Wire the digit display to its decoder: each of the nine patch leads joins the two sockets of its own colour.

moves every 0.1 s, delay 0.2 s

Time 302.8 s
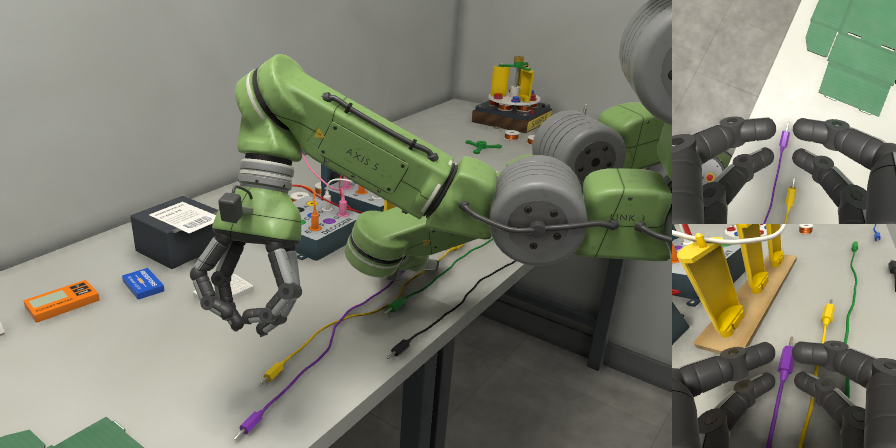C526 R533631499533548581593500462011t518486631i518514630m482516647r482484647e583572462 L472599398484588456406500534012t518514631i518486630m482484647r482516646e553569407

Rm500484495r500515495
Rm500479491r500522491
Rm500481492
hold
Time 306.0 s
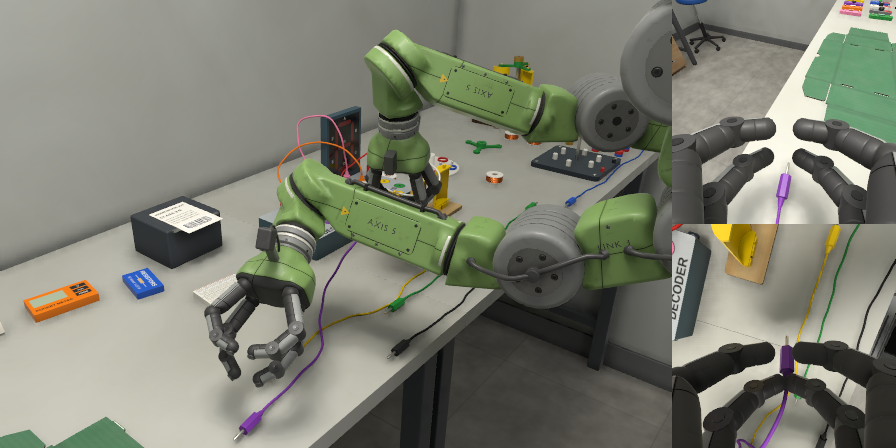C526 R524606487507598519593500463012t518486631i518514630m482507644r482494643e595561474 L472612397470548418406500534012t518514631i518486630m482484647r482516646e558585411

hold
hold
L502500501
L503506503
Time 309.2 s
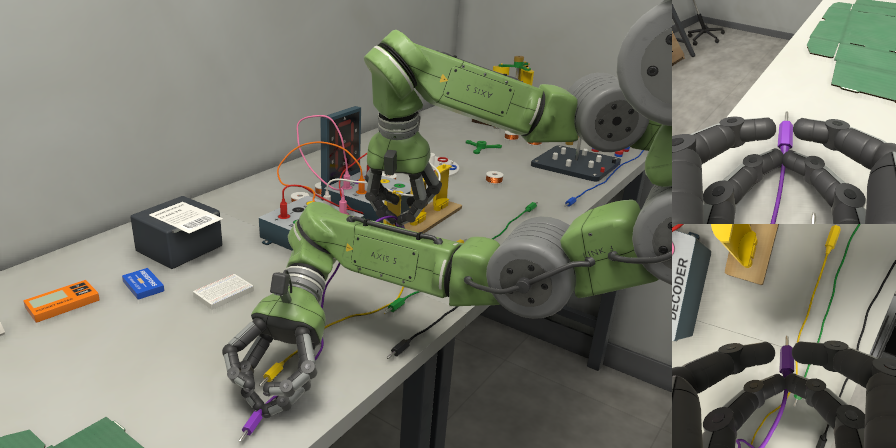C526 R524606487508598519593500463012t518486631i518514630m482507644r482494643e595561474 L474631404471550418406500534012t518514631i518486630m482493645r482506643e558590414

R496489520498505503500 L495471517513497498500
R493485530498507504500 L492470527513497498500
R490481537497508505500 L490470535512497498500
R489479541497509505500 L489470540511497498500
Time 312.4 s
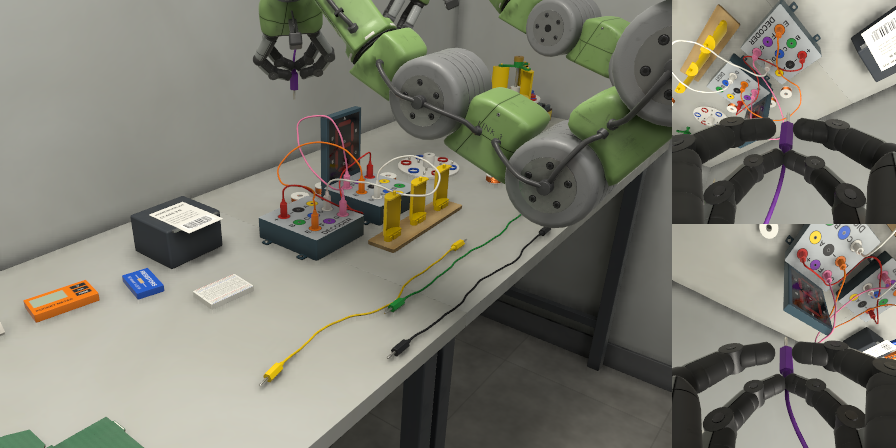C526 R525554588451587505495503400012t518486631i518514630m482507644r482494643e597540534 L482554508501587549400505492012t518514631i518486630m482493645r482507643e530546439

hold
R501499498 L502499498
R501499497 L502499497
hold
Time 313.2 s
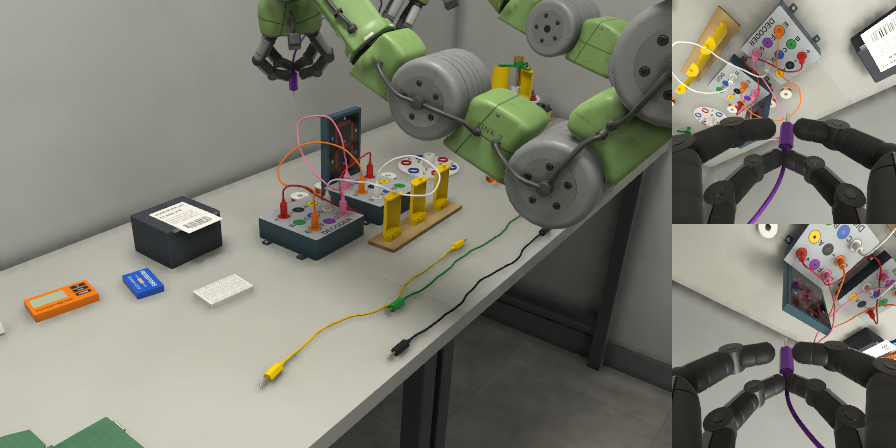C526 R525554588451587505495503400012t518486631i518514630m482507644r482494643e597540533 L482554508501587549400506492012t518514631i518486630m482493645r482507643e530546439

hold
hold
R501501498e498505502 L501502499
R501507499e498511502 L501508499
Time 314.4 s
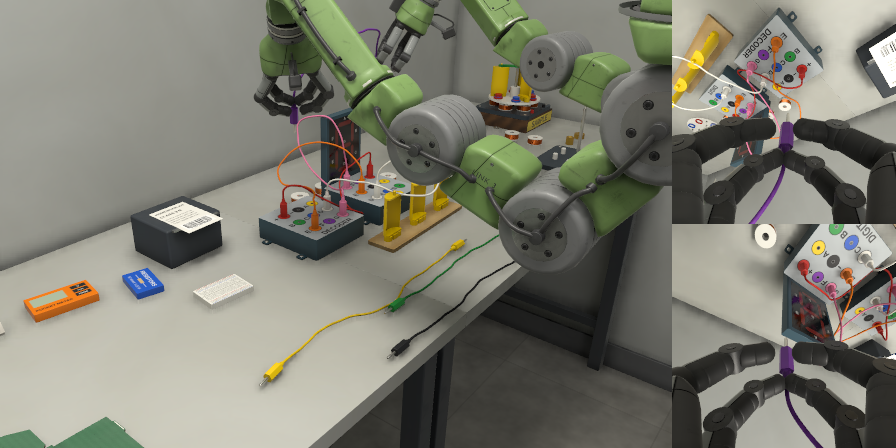C526 R525569588451587505495503400012t518486631i518514630m482507644r482494643e597556534 L482569508501587549400506492012t518514631i518486630m482493645r482507643e530560439

hold
hold
hold
hold
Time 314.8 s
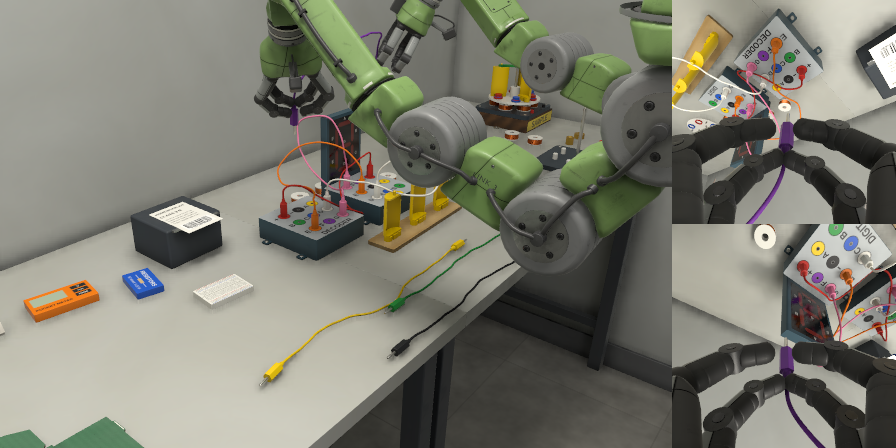C526 R525569587451587505495503400012t518486631i518514630m482507644r482494643e597556534 L482569507501587549400506492012t518514631i518486630m482493645r482507643e530560438

hold
hold
hold
R505507496 L505507496
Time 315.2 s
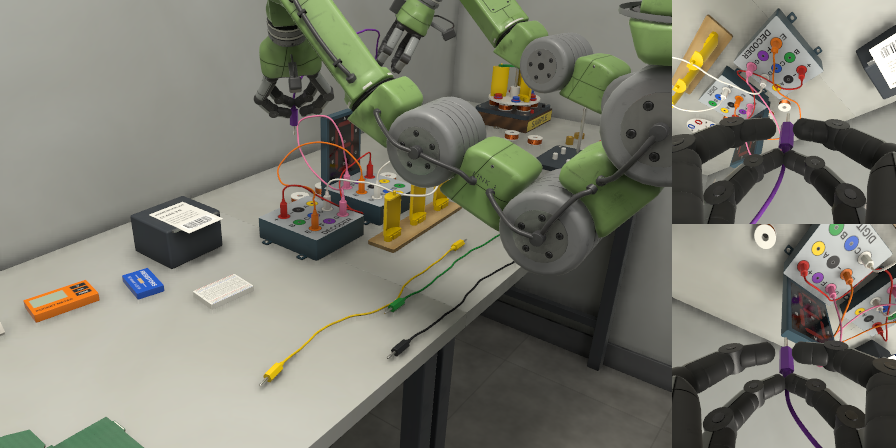C526 R525569587451587505495503400012t518486631i518514630m482507644r482494643e597556534 L482569508501587549400506492012t518514631i518486630m482493645r482507643e530560439

R509518492500500499500 L510518492499501500500
R515532487499500498500 L516531487498501499500
R518540483499500498500 L520540485498500499500
R514543482498500498500 L521543489498500499500
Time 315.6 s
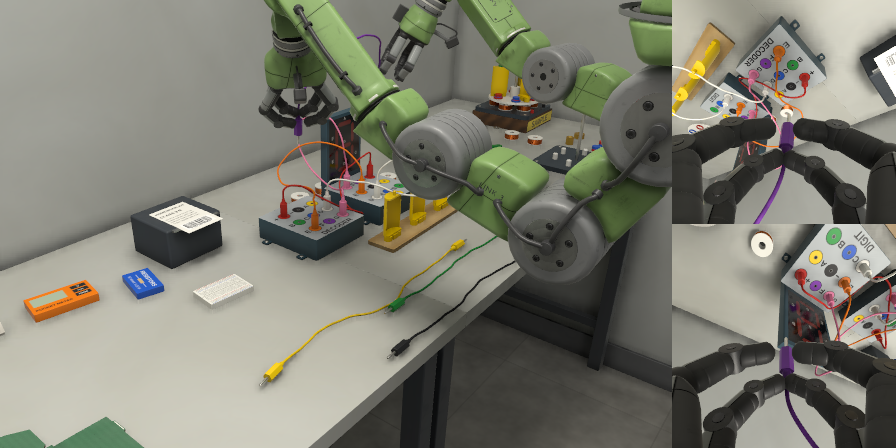C526 R528577585452588505495503400012t518486631i518514630m482507644r482494643e599564531 L485577505502588547400506492012t518514631i518486630m482493645r482507643e534567436

R506541482498500498500 L520540497498501499500
R492536482499500498500 L517536510498501499500
R480532483499500498500 L513532522
R474528486 L509528527
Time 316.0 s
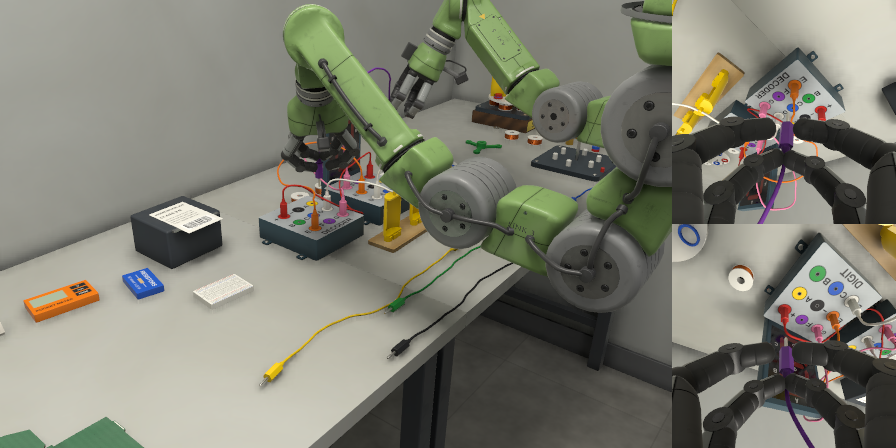C526 R530595577455589503495501400012t518486631i518514630m482507644r482494643e602578525 L494594504503589545400507493012t518514631i518486630m482493645r482507643e541581433

R474527489 L506527526
R480527493 L503527521500500500500
R486526496 L501525515
R493515497 L501514507
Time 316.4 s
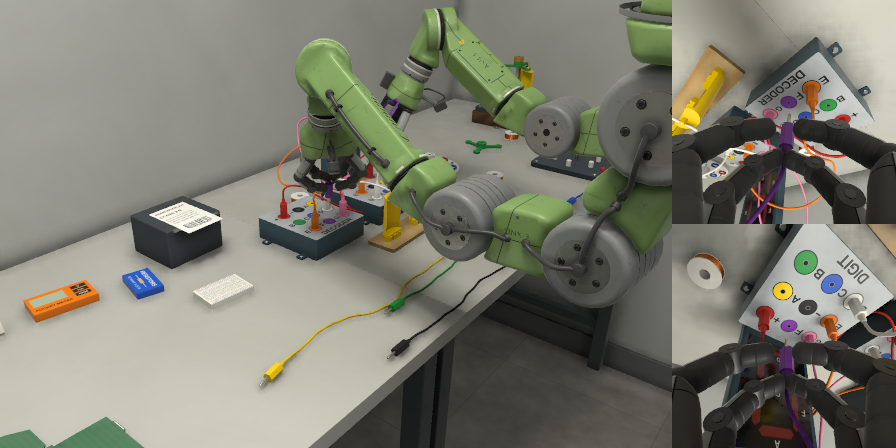C526 R520607573456590502495500400012t518486631i518514630m482507644r482494643e597582521 L496607515503590544401507493012t518514631i518486630m482493645r482507643e542586438

L501504501
hold
hold
R501499500
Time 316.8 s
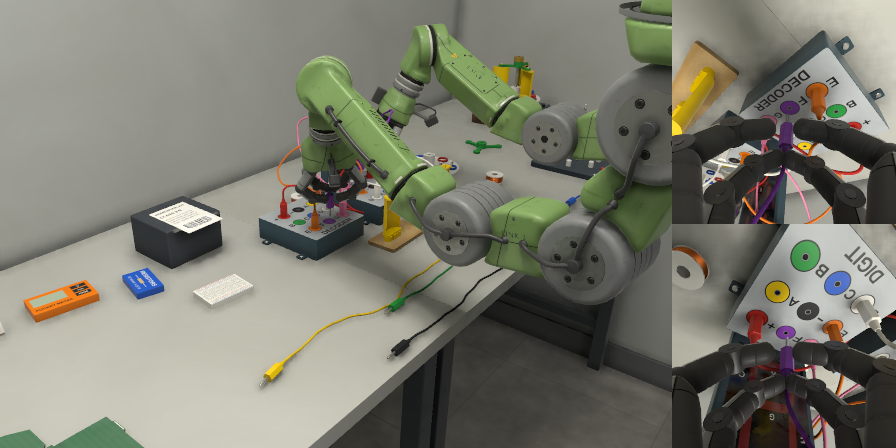C526 R517612572456590502495500400012t518486631i518514630m482507644r482494643e597584521 L496611517503590544400507493012t518514631i518486630m482493645r482507643e543588438

hold
R501500501 L500500500
R501500501
hold
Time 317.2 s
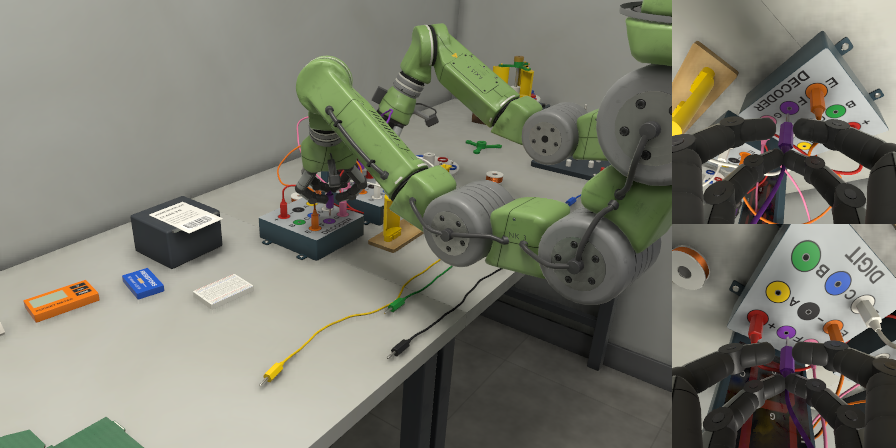C526 R518612573456590502495500400012t518486631i518514630m482507644r482494643e597584521 L496611517503590544400507493012t518514631i518486630m482493645r482507643e543588438

hold
hold
hold
hold
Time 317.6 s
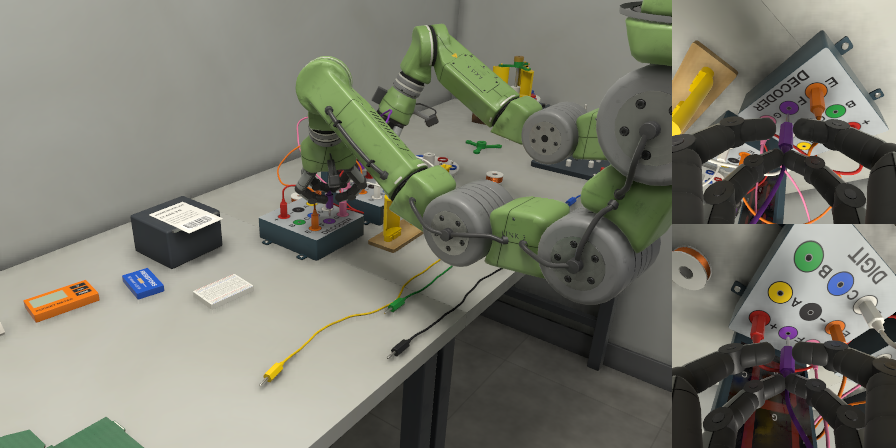C526 R518612573456590502495500400012t518486631i518514630m482507644r482494643e597584521 L496611517503590544400507493012t518514631i518486630m482493645r482507643e543588438

R501502498503499500500 L501502499498499501500
R501504496505499500500 L501504499497499501500
R499504497 L500504500
R497503499 L500503501
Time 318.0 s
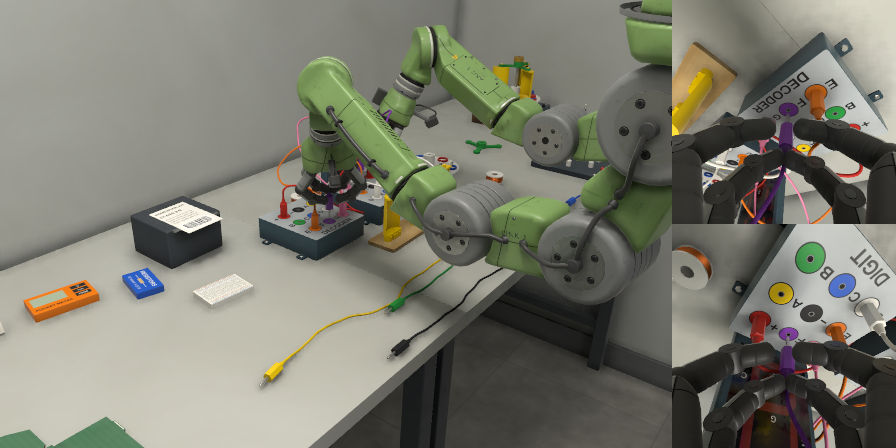C526 R518613572456590505496504400012t518486631i518514630m482507644r482494643e597586519 L496612517502591542401506492012t518514631i518486630m482493645r482507643e543588439

R496503499 L500503503
R497503499 L500503503
R499504499 L500503501
R501504499 L501504499
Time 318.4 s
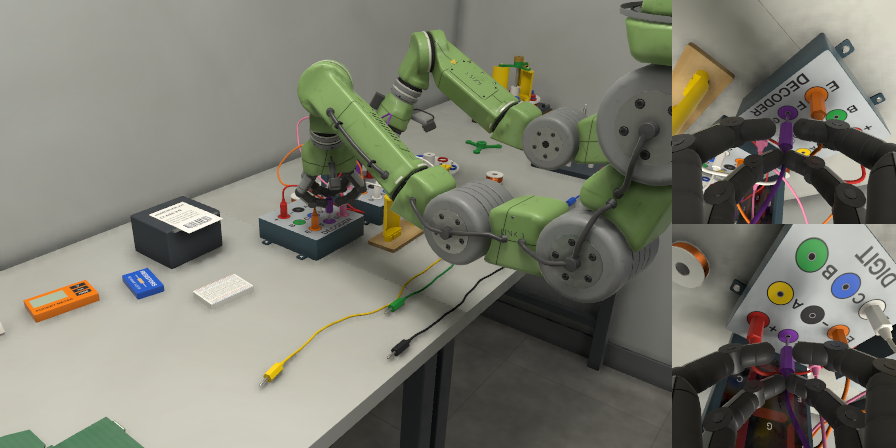C526 R516614572456589506496504400012t518486631i518514630m482507644r482494643e597586519 L496614518502591542401506492012t518514631i518486630m482493645r482507643e543588440

R502504499 L501505498
R502504499 L501505498
R501504499 L501504499
hold
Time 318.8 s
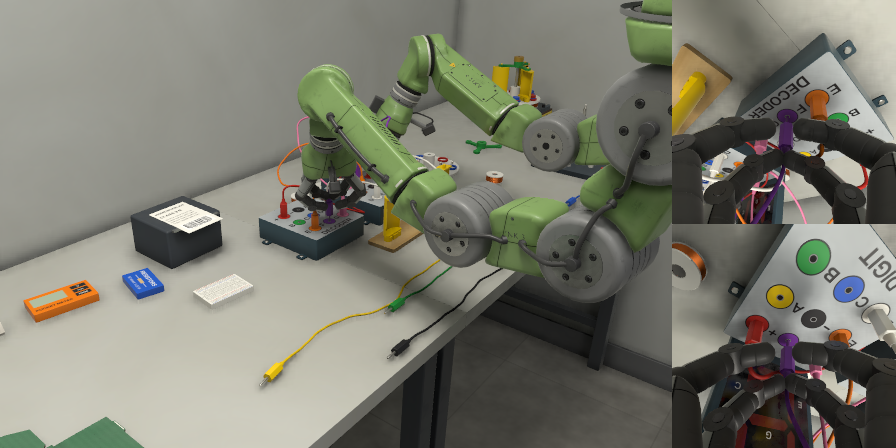C526 R516616572456589506496504400012t518486631i518514630m482507644r482494643e597587519 L496616518502591542400506492012t518514631i518486630m482494645r482507643e543589439

L500503500
hold
Rm500486494
Rm500485493 Lm500518490
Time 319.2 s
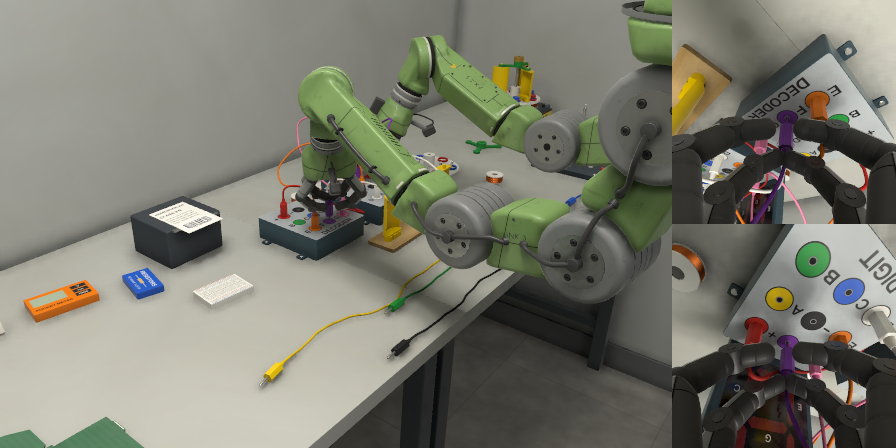C526 R516617572455589506496504400012t518486631i518514630m482507644r482494643e597587519 L496616518502590543400506492012t518514631i518486630m482494645r482507643e543589439

Rm500484492 L501503499
R500504499m500484492 L501505499
R501507499m500483491 L501508499
R501509499r500511495 L501510499m500519490
R501509499 L501509499
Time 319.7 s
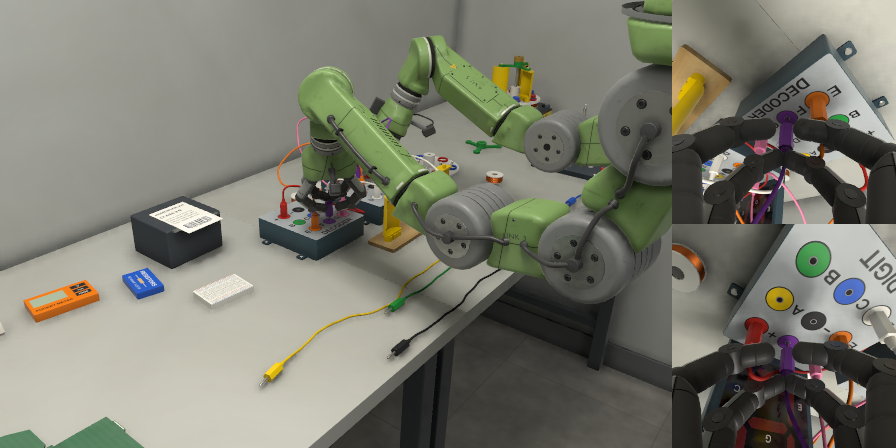C526 R516617572455589506496504400012t518486631i518514630m482506644r482494643e597587519 L496616518502590543400506492012t518514631i518486630m482494645r482507643e543590439

R502510498 L502511498
R502512498 L502513498
R502514498 L502515498
R502516498 L502517498
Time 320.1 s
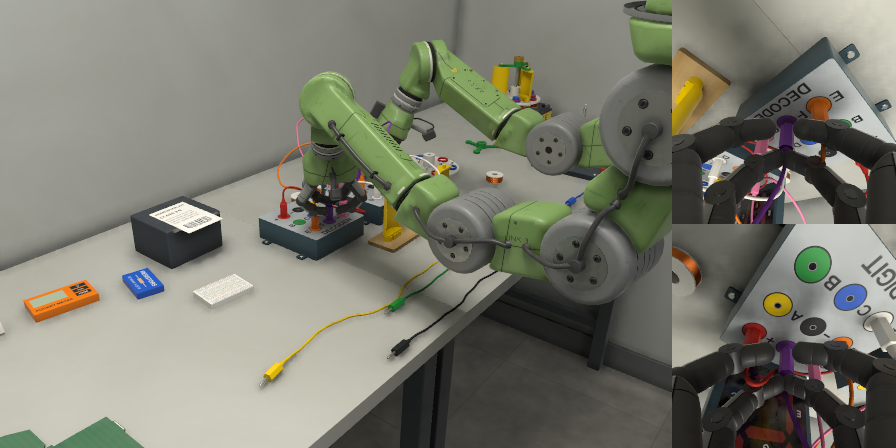C526 R517619572454589506496505400012t518486631i518514630m482505643r482492644e598589518 L497618518501590543400505492012t518514631i518486630m482494645r482507643e544591438

R503518498 L502520498
R503519499499500498500 L502522497
R503521498 L502525497
R503522498 L502525497
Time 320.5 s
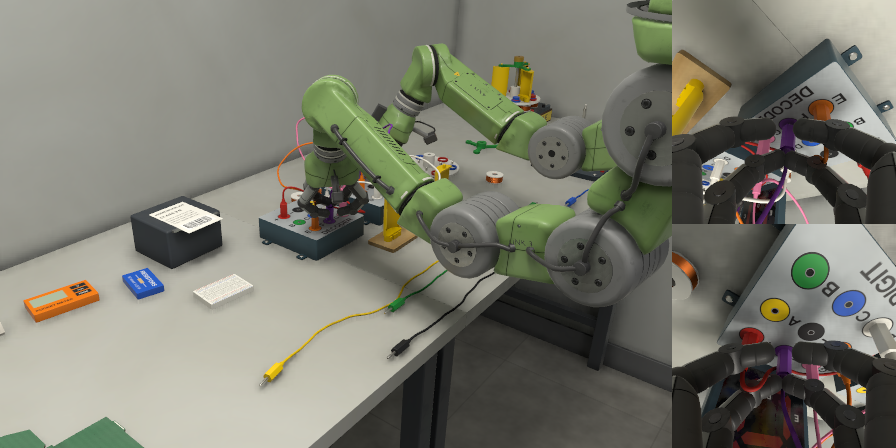C526 R517620571454588507496506400012t518486631i518514630m482504642r482491644e599590517 L497618518501589545400505492012t518514631i518486630m482495644r482507642e544592438

R503522498 Lr500485496
L502521497r500485497
R501516499 L501516498r500486498
R500509500 L499510500r500486498
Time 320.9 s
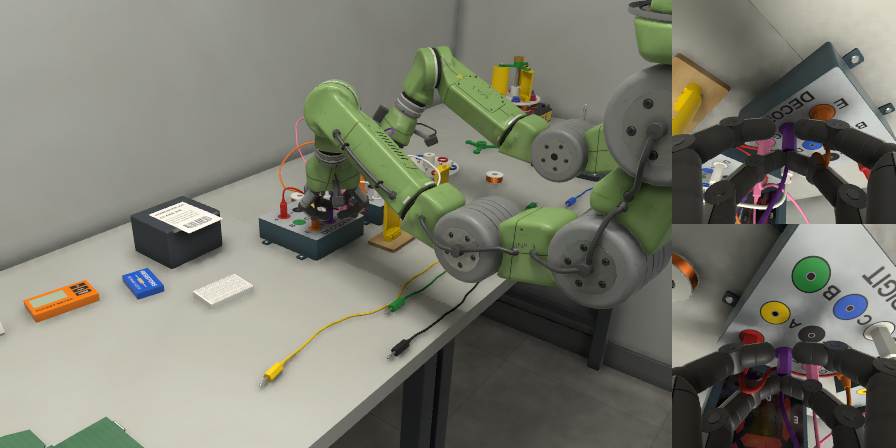C526 R517620571452588508496507400012t518486631i518514630m482503641r482491643e599591517 L497620517500589545400504493012t518514631i518486630m482495644r482508642e545593437

R499503502 L498504501r500486498
R498498502 L498499502r500484495
R498497501 L499499501r500492495
Lr500494496
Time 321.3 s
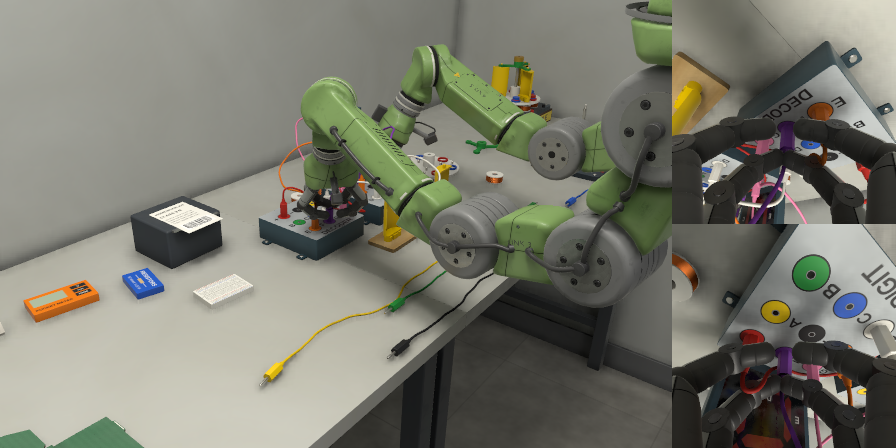C526 R517620572454589507496505400012t518486631i518514630m482503642r482492644e598589518 L496619518501590543400505492012t518514631i518486630m482493646r482505644e544591439

hold
hold
hold
hold
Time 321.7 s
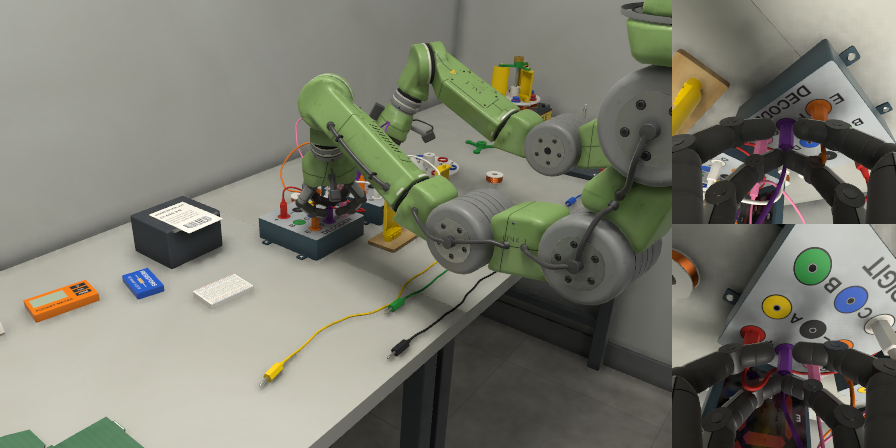C526 R516619572455589506496504400012t518486631i518514630m482504642r482493644e598588518 L496619518502590543400506492012t518514631i518486630m482494645r482507643e544591439

hold
Lm500497500r500509503
Lm500489501
Lr500509503
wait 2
